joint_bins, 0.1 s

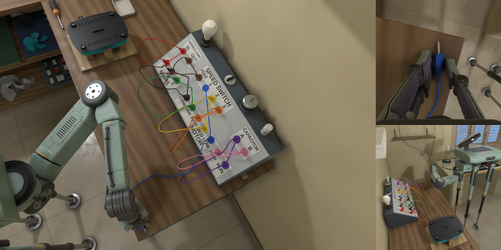R joints -35 99 73 139 -102 -82 -29, 483 -236 23, 5 -23 -97, -98 -22 0, 21. Torso joints 560. Base. Camera 531 -303 1008, 26 31 -91, 88 -46 10

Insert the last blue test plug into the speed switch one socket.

128 128 128 128 128 128 128 19 128 128 128 128
